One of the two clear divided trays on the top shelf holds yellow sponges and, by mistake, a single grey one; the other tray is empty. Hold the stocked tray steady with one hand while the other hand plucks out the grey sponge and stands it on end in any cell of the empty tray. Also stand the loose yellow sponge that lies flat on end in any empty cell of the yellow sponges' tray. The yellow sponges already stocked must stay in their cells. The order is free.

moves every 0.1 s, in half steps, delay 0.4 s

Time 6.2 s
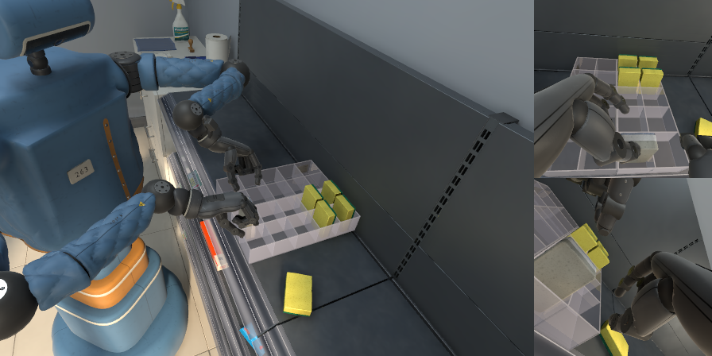C540 R506646377558580485579450536013t517525623i525567625m506544575r487540567e418615307 L502635406530577444423486438027t517484624i526423625m506456575r487460567e487598490

L498500500
R498508498 L500508498
R498520496 L502522494500502500500
R498538494 L503540488
R498552494498500502500 L503552486e501526488
R498554496 L503552488e501524490
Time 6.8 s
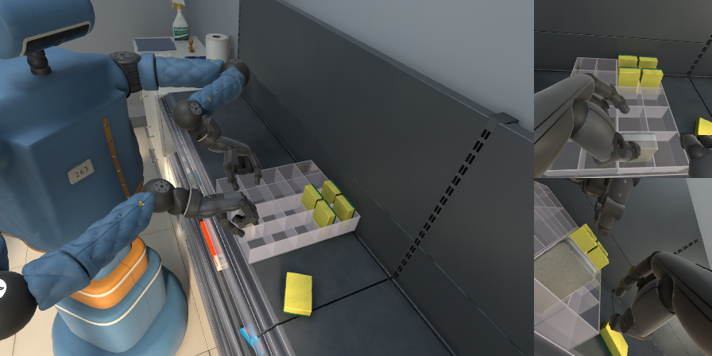C540 R505645377558580485579449536013t517525623i525567625m506544575r487540567e418614307 L502635406530577444423486438027t517484624i526423625m506456575r487460567e487598490

R498546500 L503544490
R496534500 L502530494
R498518500 L500518498500502500500
R498506500e502500502 L498506500
R498500502e502496502 L498500500
